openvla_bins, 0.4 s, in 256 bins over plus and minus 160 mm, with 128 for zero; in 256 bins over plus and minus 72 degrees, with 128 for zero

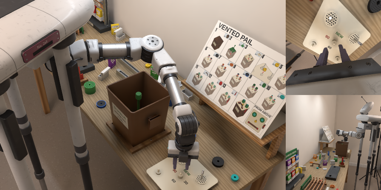R 147 274 1267, -1 76 65, 100 6 -5, 36. Base. Camera 1117, 1 -76 -65

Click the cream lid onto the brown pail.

130 158 154 128 128 128 82 128 128 128
